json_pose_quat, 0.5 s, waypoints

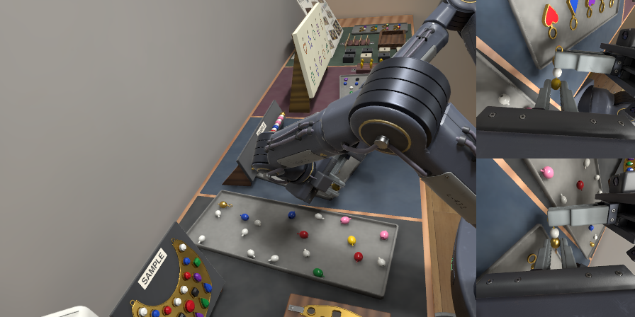R 469 12 893, 36 61 -71, 36 61 71, 15. L 432 44 893, -36 -61 -71, -36 -61 70, 15. Base. Camera 205 719 1440, 49 -69 -53, -85 -50 -14
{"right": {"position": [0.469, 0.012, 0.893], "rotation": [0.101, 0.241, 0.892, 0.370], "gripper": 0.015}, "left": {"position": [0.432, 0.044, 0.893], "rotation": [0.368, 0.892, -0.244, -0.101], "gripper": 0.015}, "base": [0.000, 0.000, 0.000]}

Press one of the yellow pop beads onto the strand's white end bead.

{"right": {"position": [0.461, 0.018, 0.892], "gripper": 0.000}, "left": {"position": [0.444, 0.035, 0.894], "gripper": 0.000}}
